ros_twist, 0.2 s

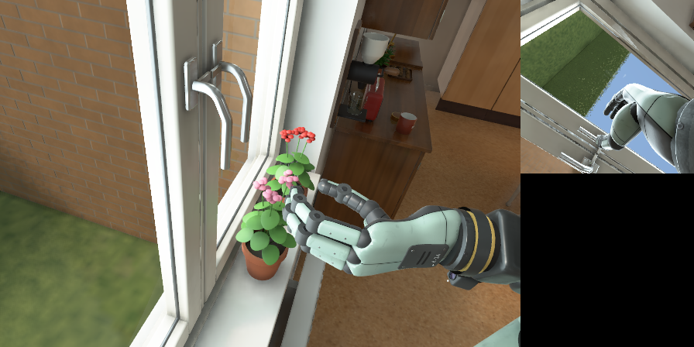R 294 503 1434, 96 28 2, -28 96 -3, 42, tips 15 18 124, 21 75 126, 4 75 125, -12 76 122. Camera 78 705 1692, 67 -41 -62, -45 -89 10

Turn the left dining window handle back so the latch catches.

finished: true
